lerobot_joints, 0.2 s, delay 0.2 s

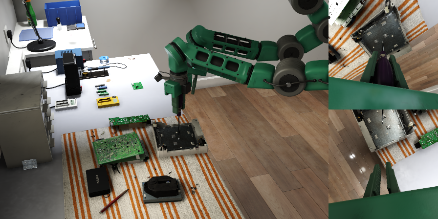R joints 21 -42 82 63 66 -116 128, 438 -285 110, 27 38 -88, 94 -29 16, 15. L joints -35 41 23 38 45 -127 -153, 530 -132 138, 0 0 -100, -79 -61 0, 29. Torso joints 269. Camera 870 1030 893, -20 -83 -53, -97 25 -2
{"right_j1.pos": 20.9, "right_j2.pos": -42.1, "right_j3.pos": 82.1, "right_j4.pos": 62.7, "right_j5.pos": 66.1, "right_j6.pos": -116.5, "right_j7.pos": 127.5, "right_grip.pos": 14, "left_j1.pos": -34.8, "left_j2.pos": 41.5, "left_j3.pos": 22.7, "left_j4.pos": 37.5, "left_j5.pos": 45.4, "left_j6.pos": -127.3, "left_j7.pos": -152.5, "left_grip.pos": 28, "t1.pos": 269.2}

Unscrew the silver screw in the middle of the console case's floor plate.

{"right_j1.pos": 20.9, "right_j2.pos": -42.1, "right_j3.pos": 82.1, "right_j4.pos": 62.7, "right_j5.pos": 66.1, "right_j6.pos": -116.5, "right_j7.pos": 127.5, "right_grip.pos": 14, "left_j1.pos": -34.7, "left_j2.pos": 41.2, "left_j3.pos": 21.9, "left_j4.pos": 37.4, "left_j5.pos": 44.6, "left_j6.pos": -126.1, "left_j7.pos": -153.4, "left_grip.pos": 0, "t1.pos": 269.2}
